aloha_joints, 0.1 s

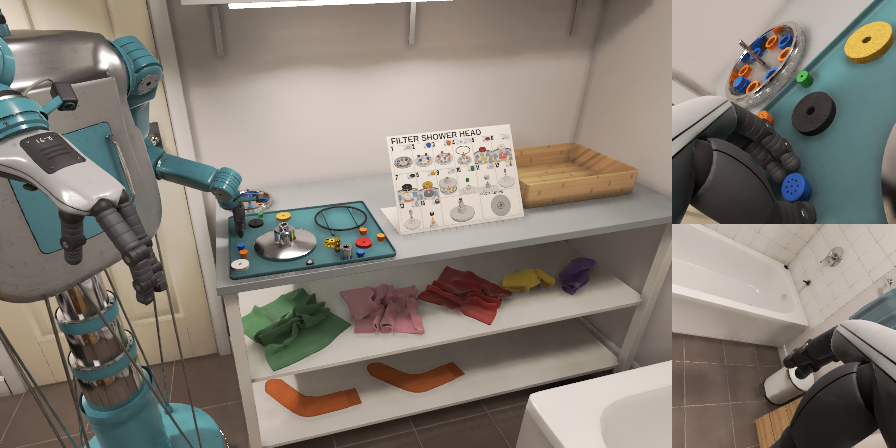R joints 66 32 -34 107 43 -109 39, 524 -216 1229, 0 0 -100, 100 0 0, 96, tips 15 -12 123, 21 106 124, 4 106 125. L joints -40 12 20 118 -10 -98 119, 63 466 824, 0 0 -100, 65 -76 0, 28, tips 15 -25 124, 24 -69 125, 7 -69 126. Torso joints 431. Base. Camera 898 -427 1465, -43 77 -47, 88 48 -3
[-0.696, 0.207, 0.349, 2.054, -0.168, -1.709, 2.085, 0.30, 0.015, -0.025, 0.124, 0.024, -0.069, 0.125, 0.007, -0.069, 0.126, 1.160, 0.561, -0.586, 1.859, 0.750, -1.898, 0.688, 1.00, 0.015, -0.012, 0.123, 0.021, 0.106, 0.124, 0.004, 0.106, 0.125, 0.431, 0.000, 0.000, 0.000]

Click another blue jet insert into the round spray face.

[-0.697, 0.206, 0.350, 2.056, -0.168, -1.709, 2.085, 0.23, 0.015, -0.029, 0.124, 0.024, -0.066, 0.125, 0.007, -0.064, 0.125, 1.160, 0.562, -0.586, 1.859, 0.750, -1.898, 0.688, 1.00, 0.015, -0.012, 0.123, 0.021, 0.106, 0.124, 0.004, 0.106, 0.125, 0.431, 0.000, 0.000, 0.000]
